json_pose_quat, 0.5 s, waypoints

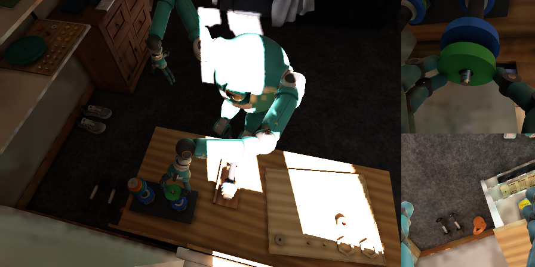R 225 -435 190, 0 -1 -100, 0 100 -1, 126, tips 0 -75 146, 12 74 147, -12 74 147. L 727 52 262, 51 1 -86, -17 98 -9, 54, tips 0 36 145, 12 -39 147, -12 -32 146. Base. Camera 835 304 1181, -37 -30 -88, -57 82 -4
{"right": {"position": [0.225, -0.435, 0.190], "rotation": [0.002, 0.000, -1.000, 0.005], "gripper": 0.126, "thumb": [0.000, -0.075, 0.146], "index": [0.012, 0.074, 0.147], "middle": [-0.012, 0.074, 0.147]}, "left": {"position": [0.727, 0.052, 0.262], "rotation": [0.262, -0.093, 0.960, -0.020], "gripper": 0.054, "thumb": [0.000, 0.036, 0.145], "index": [0.012, -0.039, 0.147], "middle": [-0.012, -0.032, 0.146]}, "base": [0.000, 0.000, 0.000]}

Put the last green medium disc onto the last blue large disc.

{"left": {"position": [0.727, 0.052, 0.245], "rotation": [0.263, -0.094, 0.960, -0.022], "gripper": 0.040, "thumb": [0.000, 0.010, 0.138], "index": [0.012, -0.013, 0.142], "middle": [-0.012, -0.017, 0.143]}}
